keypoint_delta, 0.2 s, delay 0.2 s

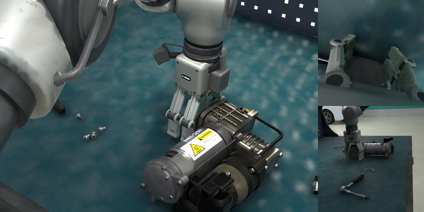R 79 554 681, -2 100 0, 63 1 78, 71. Camera 576, 2 61 80, 100 -3 0

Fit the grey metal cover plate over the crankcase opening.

R492499480493501512492501500
